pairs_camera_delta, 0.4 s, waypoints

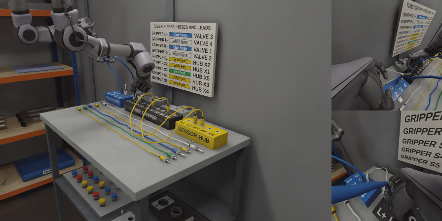R -160 -92 1323, -56 70 44, 48 -15 86, 0, tips 15 41 108, 21 48 109, 5 45 63, -12 43 55, -28 40 51. L -319 -254 1437, 9 94 -34, -94 -4 -35, 14, tips 16 -26 108, 23 -67 110, 5 -44 75, -11 -40 66, -27 -38 60. Base. Camera 1309, 1 -95 -32

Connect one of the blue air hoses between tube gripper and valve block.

R: position x=+5 y=-5 z=-1 rotation rx=+0.2 ry=+0.1 rz=-0.3 thumb thumb_x=+3 thumb_y=+17 thumb_z=-9 index index_x=-1 index_y=-15 index_z=-12 middle middle_x=+0 middle_y=+0 middle_z=+0 ring ring_x=+0 ring_y=-1 ring_z=+1 little little_x=+0 little_y=+0 little_z=+0 | L: position x=+1 y=+0 z=+0 rotation rx=+0.0 ry=+0.0 rz=-0.1 thumb thumb_x=+1 thumb_y=+1 thumb_z=+0 index index_x=+0 index_y=+0 index_z=+0 middle middle_x=+0 middle_y=+0 middle_z=-1 ring ring_x=+0 ring_y=+0 ring_z=+0 little little_x=+0 little_y=+0 little_z=+0 | base forward=+0 left=+0 turn_left=+0.0
